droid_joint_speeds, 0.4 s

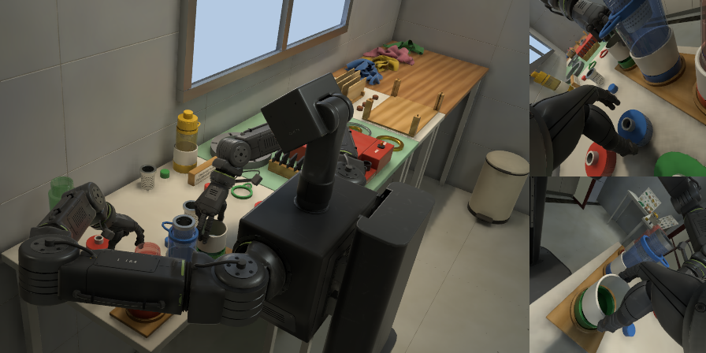R joints 98 64 -105 133 108 -50 -35, 345 -120 895, 1 0 -100, -8 100 0, 71, tips 12 -2 105, 20 84 106, 5 81 105, -9 35 47, -18 35 43. L joints 92 36 -103 95 121 -52 -55, 478 46 862, 0 0 -100, 18 98 0, 69, tips 13 1 105, 20 -80 105, 5 -80 106, -8 -34 55, -18 -33 50. Torso joints 638. Base. Camera -254 817 1736, 39 -77 -51, -85 -52 13

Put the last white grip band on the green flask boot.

[-0.04, -0.01, -0.02, 0.00, -0.05, 0.03, 0.00, 0.19, -0.003, -0.042, -0.001, 0.001, 0.020, -0.004, 0.000, 0.018, 0.000, 0.000, 0.000, 0.000, 0.000, 0.000, 0.000, 0.00, 0.00, 0.00, 0.00, 0.00, 0.00, 0.00, 0.15, 0.000, 0.000, 0.000, 0.000, 0.000, 0.000, 0.000, 0.000, 0.000, 0.000, 0.000, 0.000, 0.000, 0.000, 0.000, 0.000, 0.000, 0.000, 0.000]
